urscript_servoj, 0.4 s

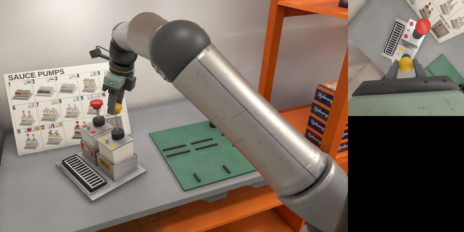R joints -49 46 -52 74 49 68 121, 647 249 1042, 16 20 -97, 79 -62 0, 40. Torso joints 519. Camera -176 382 1458, 81 -32 -48, -37 -93 -1
servoj([-0.8518, 0.8085, -0.9110, 1.2966, 0.8553, 1.1853, 2.1180])
rq_move(162)
set_torso([0.519])

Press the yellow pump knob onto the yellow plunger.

servoj([-0.8523, 0.8102, -0.9085, 1.3034, 0.8598, 1.1773, 2.1137])
rq_move(185)
